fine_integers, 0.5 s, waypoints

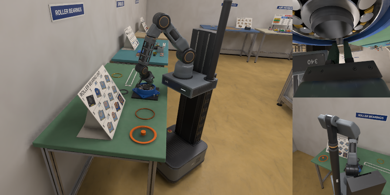R 259 -151 80, -62 -17 -76, 27 -96 0, 17. Base. Camera 1133 857 677, -56 -67 -49, -78 62 5
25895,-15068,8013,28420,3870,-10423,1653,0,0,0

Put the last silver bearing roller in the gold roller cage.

25938,-15135,6783,28422,3866,-10387,753,20,0,-5
